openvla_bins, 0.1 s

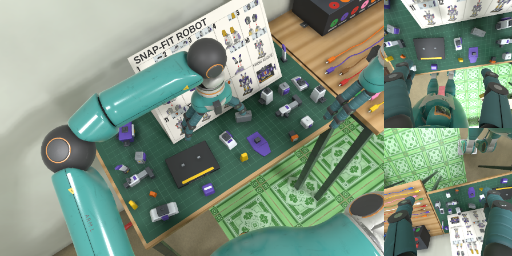R 353 -45 666, 11 47 88, -93 36 -8, 126, tips 0 -75 146, 12 74 147, -12 74 147. L 55 -16 791, 12 47 88, 93 -36 6, 126, tips 0 75 145, 12 -74 147, -12 -74 147. Base. Camera 898, -12 -47 -88

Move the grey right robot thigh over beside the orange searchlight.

130 125 132 128 122 124 255 128 128 128 128 128 128 128 128 128 128 128 128 128 128 128 255 128 128 128 128 128 128 128 128 128 128 128 128
